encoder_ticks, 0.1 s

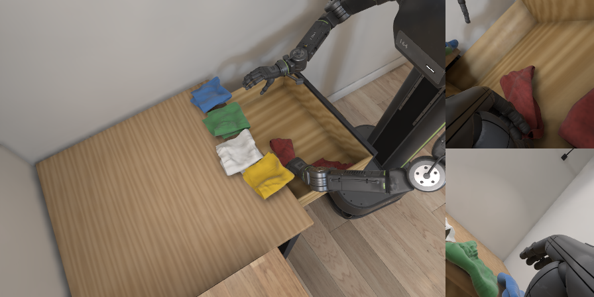R joints -2 45 -25 110 -48 -28 89, 540 -262 877, 74 4 -67, 67 4 74, 81, tips 13 -10 103, 18 89 104, 4 89 105, -10 90 102, -23 87 86. L joints 44 22 -75 59 101 -41 -73, 500 37 687, 1 -11 -99, -12 99 -11, 6, tips 13 -31 104, 18 -50 105, 3 -49 105, -10 -48 102, -23 -50 92. Torso joints 734. Base. Camera 873 429 1802, -11 -48 -87, -92 38 -9
2021,2562,1768,3300,1500,1727,3064,81,13,-10,103,18,89,104,4,89,105,-10,90,102,-23,87,86,2552,2297,1193,2717,3194,1576,1215,6,13,-31,104,18,-50,105,3,-49,105,-10,-48,102,-23,-50,92,734,0,0,2048

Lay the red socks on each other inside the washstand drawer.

2021,2562,1768,3300,1500,1727,3064,81,13,-10,103,18,89,104,4,89,105,-10,91,102,-24,87,86,2555,2306,1192,2732,3190,1575,1226,20,12,-21,105,18,-57,105,3,-56,106,-10,-56,102,-23,-56,92,734,0,0,2048
